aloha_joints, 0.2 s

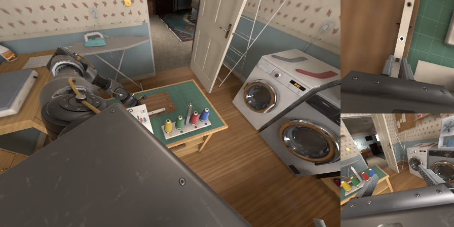R joints -36 26 40 136 -41 7 -133, 371 -360 1104, 88 47 -7, 47 -88 0, 110. L joints 62 81 -120 99 -12 -6 -107, 350 538 833, 33 -16 -93, -44 -90 0, 22. Torso joints 862. Base. Head 43 54. Camera 104 50 1548, 43 40 -81, 68 -73 0
[1.087, 1.422, -2.102, 1.735, -0.203, -0.107, -1.864, 0.20, -0.624, 0.458, 0.695, 2.369, -0.714, 0.114, -2.317, 1.00, 0.862, 0.000, 0.000, 0.000, 0.748, 0.945]

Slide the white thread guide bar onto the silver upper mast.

[1.158, 1.484, -2.052, 1.814, -0.325, -0.126, -1.858, 0.09, -0.625, 0.457, 0.696, 2.368, -0.714, 0.117, -2.317, 1.00, 0.862, 0.000, 0.000, 0.000, 0.746, 0.945]
